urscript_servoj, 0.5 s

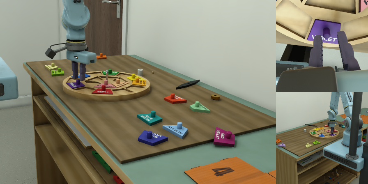R joints 28 32 5 139 -20 11 -30, 370 -134 822, 0 0 -100, 36 -93 0, 25. Torso joints 495. Base. Camera -7 -1178 1126, 49 82 -31, 86 -50 4
servoj([0.4887, 0.5657, 0.0950, 2.4224, -0.3521, 0.1863, -0.5239])
rq_move(168)
set_torso([0.495])
set_base([0.000, 0.000, 0.0000])

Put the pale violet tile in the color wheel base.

servoj([0.2187, 0.4972, 0.0972, 2.3942, -0.2553, 0.2918, -0.3176])
